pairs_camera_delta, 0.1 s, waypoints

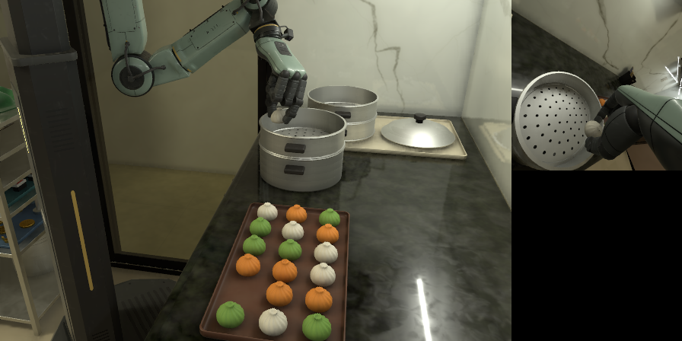R 55 -132 1084, -19 94 29, 59 35 -73, 17, tips 20 31 149, 20 82 150, 8 53 78, -13 50 70. Base. Camera 1336, 0 -90 -44

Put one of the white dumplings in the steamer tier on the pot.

position x=+0 y=+26 z=+13 rotation rx=+0.2 ry=+0.3 rz=+0.1 grip=-14 thumb thumb_x=+1 thumb_y=+4 thumb_z=-1 index index_x=+1 index_y=-4 index_z=-1 middle middle_x=+0 middle_y=+0 middle_z=+0 ring ring_x=+0 ring_y=+0 ring_z=+0 | base forward=+0 left=+0 turn_left=+0.0
